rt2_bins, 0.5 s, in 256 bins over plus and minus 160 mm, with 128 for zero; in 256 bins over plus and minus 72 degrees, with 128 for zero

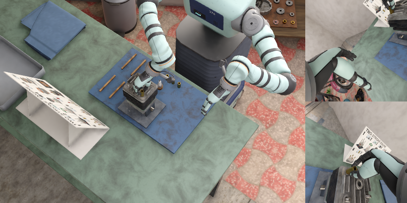R 639 35 242, 1 0 -100, 87 -50 1, 2, tips 9 30 104, 17 50 105, 5 38 58. L 540 307 286, 0 0 -100, -98 18 0, 81, tips 13 7 104, 17 -86 105, 3 -86 105. Base. Camera 1276 623 1719, -37 -31 -87, -62 79 -2

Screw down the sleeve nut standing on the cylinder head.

0 128 128 128 128 128 128 229 127 117 130 126 139 130 128 128 128 128 128 128 128 128 128 1 128 128 128 128 128 128 128 128 128 128 128 128
